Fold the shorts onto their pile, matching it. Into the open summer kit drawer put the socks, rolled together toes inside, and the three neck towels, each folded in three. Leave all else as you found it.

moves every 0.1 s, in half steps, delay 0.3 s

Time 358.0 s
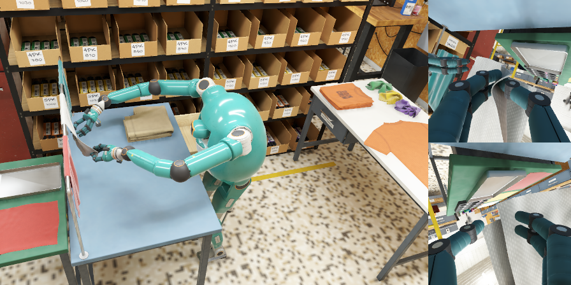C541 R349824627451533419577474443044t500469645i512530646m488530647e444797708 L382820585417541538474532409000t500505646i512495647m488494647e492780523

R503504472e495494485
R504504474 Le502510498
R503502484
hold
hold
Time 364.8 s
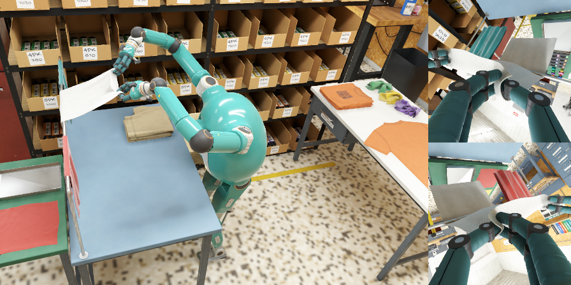C541 R405730643464549420571460443000t500495646i512503646m488503648e467742737 L420730597423548542477541412000t500504646i512495647m488494647e511730521

R500414498497500512500 L500412496497500514500
R497414494495502514500 L497414494497498514500
R495414489495502516500 L497414492495498516500e506472525
R495412489494500518500 L497414490495500516500e506470527
R495414489495500516500 L497412490495500516500
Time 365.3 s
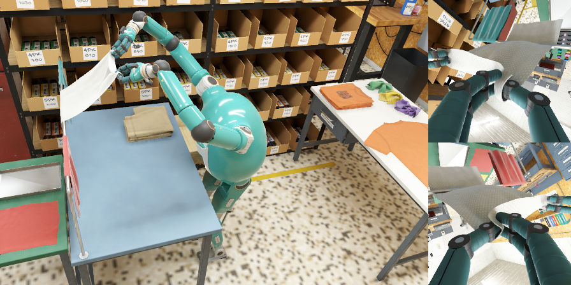C541 R404707642459542419575465444000t500495646i512503646m488503648e464735729 L419707596419541541472535410000t500504646i512495647m488494647e511723527

R495414489495500516500 L495414489496500518500
R497438494495502512500e501470470 L495438491497500514500
R498472498497502506500 L499472494
hold
hold
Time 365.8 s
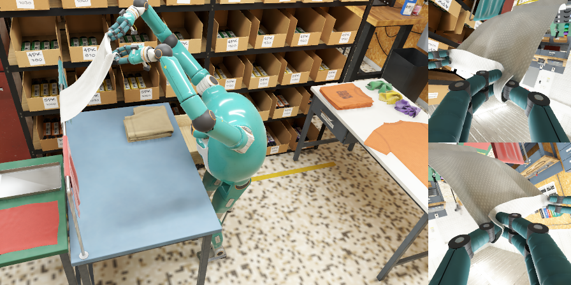C541 R403686639455533417580473446000t500495646i512503646m488503648e462728720 L418686594414532540468527409000t500503645i512495647m488494647e511717534

hold
R500500500
hold
L500500500
hold
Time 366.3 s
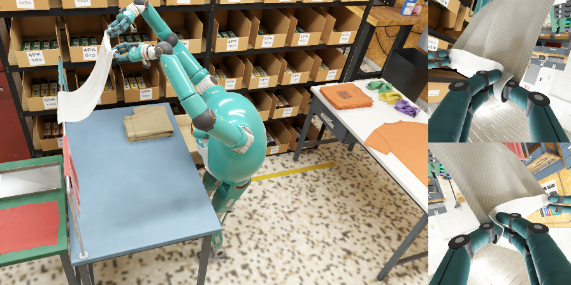C541 R403684639454532417580474445000t500495646i512503646m488503648e463726718 L418684593414531539468526409000t500503645i512495647m488494647e511717535

hold
hold
R508490499498500504500 L508490499500498502500
R516478500497500508500 L516478498497498506500
R520472498497500508500 L520472496497500508500
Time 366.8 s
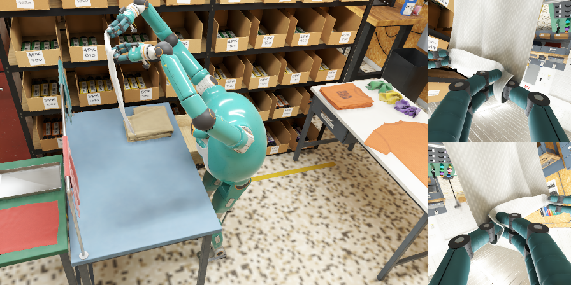C541 R403684639454532417580474445000t500495646i512503646m488503648e463726718 L418684593413531539468526409000t500503645i512495647m488494647e511717535

R520474498497500506500 L520474496497500506500
R518476496497500506500 L518476496497500506500
R518474498497500508500 L518474496497500508500
R520474498497500508500 L518474496497500508500
R520476498497500508500 L518476496499500506500
